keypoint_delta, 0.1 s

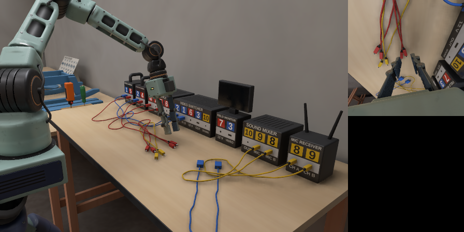R -9 346 967, 24 95 -20, 64 0 77, 34. Base. Camera 415, 0 30 95, 100 0 0

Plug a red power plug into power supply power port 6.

R508503493513500516487500484 B500500500
